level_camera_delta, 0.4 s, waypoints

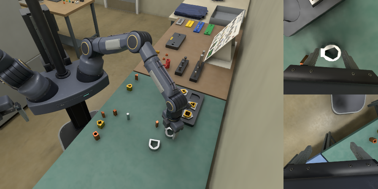R -510 567 379, 0 100 0, 83 0 55, 110. L 140 777 482, 0 100 0, 47 0 -88, 66. Base. Camera 807, 0 72 69, 100 1 0

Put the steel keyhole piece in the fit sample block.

R500500500500500500500 L500498501501500500481 B500500500
